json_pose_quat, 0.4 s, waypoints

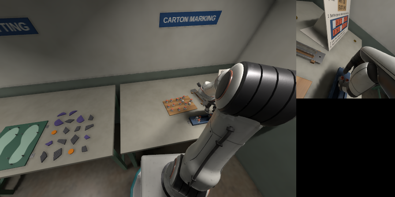R 463 -347 78, 0 -4 -100, 8 -100 4, 14, tips 21 41 176, 22 92 178, 9 62 105, -14 57 94, -30 56 84. Base. Camera 20 151 729, 67 -3 -74, -5 -100 0
{"arm": {"position": [0.463, -0.347, 0.078], "rotation": [0.020, 0.999, 0.040, 0.000], "gripper": 0.014, "thumb": [0.021, 0.041, 0.176], "index": [0.022, 0.092, 0.178], "middle": [0.009, 0.062, 0.105], "ring": [-0.014, 0.057, 0.094], "little": [-0.030, 0.056, 0.084]}, "base": [0.000, 0.000, 0.000]}

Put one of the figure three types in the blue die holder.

{"arm": {"position": [0.506, -0.246, 0.100], "rotation": [0.014, 0.998, 0.059, -0.002], "gripper": 0.027, "thumb": [0.021, 0.033, 0.176], "index": [0.021, 0.100, 0.178], "middle": [0.008, 0.062, 0.106]}}
